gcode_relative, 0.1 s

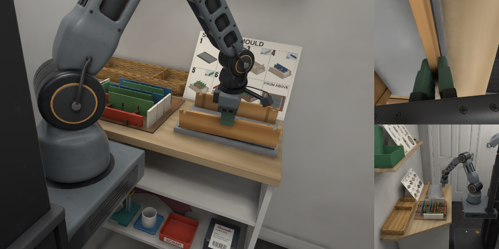R 396 -265 86, 16 -3 -99, -99 -3 -16, 9. Base. Camera -314 -343 415, 86 24 -46, 32 -94 11

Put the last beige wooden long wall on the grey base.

G91 G1 X1.2 Y1.1 Z-0.7 A-0.5 B1.4 C-0.1 S0.5
